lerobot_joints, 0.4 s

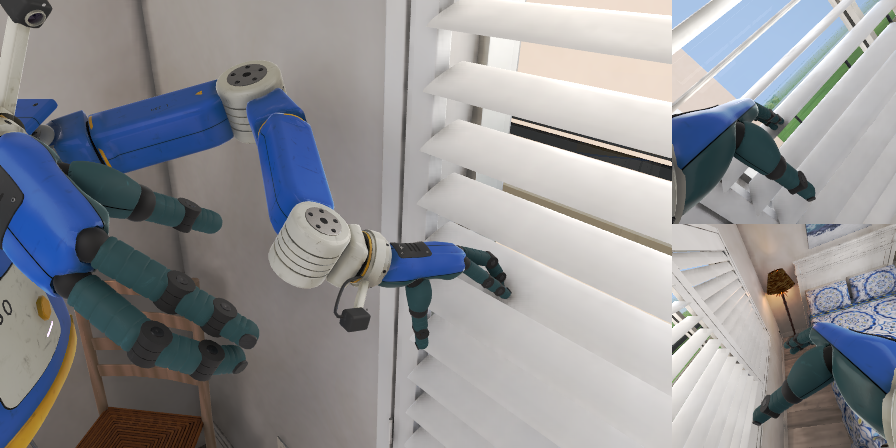R joints -8 116 62 137 -94 97 -24, 420 -276 1592, 80 26 -54, 24 -96 -11, 96, tips 15 -12 123, 21 106 124, 4 106 125. L joints 99 36 -89 100 -143 89 -74, 657 -5 1350, 46 11 -88, -86 -21 -47, 96, tips 15 12 123, 21 -106 124, 4 -106 125. Torso joints 874. Camera 478 -569 1772, 4 89 -46, 100 -6 -2
{"right_j1.pos": -7.8, "right_j2.pos": 115.7, "right_j3.pos": 62.0, "right_j4.pos": 136.6, "right_j5.pos": -93.8, "right_j6.pos": 97.3, "right_j7.pos": -24.4, "right_grip.pos": 100, "right_thumb_x.pos": 15.0, "right_thumb_y.pos": -12.0, "right_thumb_z.pos": 123.1, "right_index_x.pos": 21.2, "right_index_y.pos": 105.6, "right_index_z.pos": 124.3, "right_middle_x.pos": 4.0, "right_middle_y.pos": 106.3, "right_middle_z.pos": 125.3, "left_j1.pos": 99.5, "left_j2.pos": 35.6, "left_j3.pos": -88.8, "left_j4.pos": 100.4, "left_j5.pos": -142.6, "left_j6.pos": 89.0, "left_j7.pos": -74.3, "left_grip.pos": 100, "left_thumb_x.pos": 15.1, "left_thumb_y.pos": 12.0, "left_thumb_z.pos": 123.1, "left_index_x.pos": 21.2, "left_index_y.pos": -105.7, "left_index_z.pos": 124.2, "left_middle_x.pos": 4.1, "left_middle_y.pos": -106.4, "left_middle_z.pos": 125.2, "t1.pos": 874.0}

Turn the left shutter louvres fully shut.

{"right_j1.pos": -8.2, "right_j2.pos": 116.2, "right_j3.pos": 61.7, "right_j4.pos": 136.2, "right_j5.pos": -94.0, "right_j6.pos": 96.8, "right_j7.pos": -24.2, "right_grip.pos": 100, "right_thumb_x.pos": 15.0, "right_thumb_y.pos": -12.0, "right_thumb_z.pos": 123.1, "right_index_x.pos": 21.2, "right_index_y.pos": 105.6, "right_index_z.pos": 124.3, "right_middle_x.pos": 4.0, "right_middle_y.pos": 106.3, "right_middle_z.pos": 125.3, "left_j1.pos": 97.9, "left_j2.pos": 35.5, "left_j3.pos": -90.1, "left_j4.pos": 98.9, "left_j5.pos": -144.3, "left_j6.pos": 87.0, "left_j7.pos": -73.8, "left_grip.pos": 100, "left_thumb_x.pos": 15.1, "left_thumb_y.pos": 11.9, "left_thumb_z.pos": 123.1, "left_index_x.pos": 21.2, "left_index_y.pos": -105.6, "left_index_z.pos": 124.3, "left_middle_x.pos": 4.1, "left_middle_y.pos": -106.1, "left_middle_z.pos": 125.3, "t1.pos": 873.9}
